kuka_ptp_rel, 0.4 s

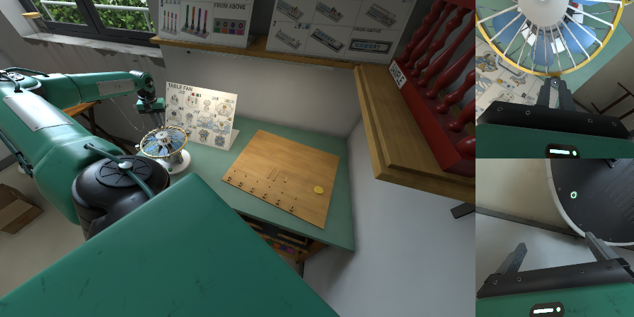R joints -52 11 -5 79 8 -26 44, -81 -305 435, 0 1 -100, 64 77 1, 110. L joints 67 105 -87 81 -81 72 -151, 302 815 958, 0 1 -100, -81 58 0, 15. Torso joints 681. Base. Head 46 49. Camera 104 59 1470, 46 47 -75, 72 -70 0

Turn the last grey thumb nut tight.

L: PTP_REL {A1 -0.04, A2 0.19, A3 0.16, A4 0.40, A5 0.00, A6 0.02, A7 -1.63}
L: GRIP(0.4)
